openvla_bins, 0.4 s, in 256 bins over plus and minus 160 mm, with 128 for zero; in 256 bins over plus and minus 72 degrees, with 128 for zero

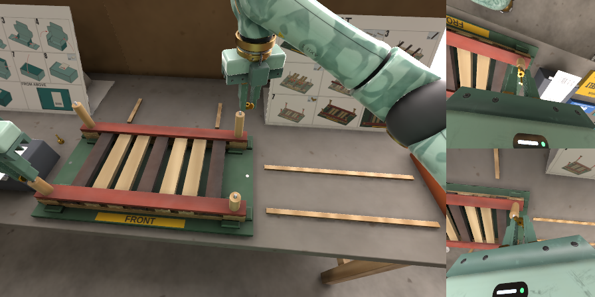R 56 -103 476, 0 61 79, 97 -19 15, 13. L -385 49 403, 0 62 78, -100 1 -1, 13. Base. Head 5 52. Camera 1295, 0 -62 -79

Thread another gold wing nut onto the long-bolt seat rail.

120 130 131 128 126 125 0 128 128 128 128 128 128 0 128 128 128 128 128
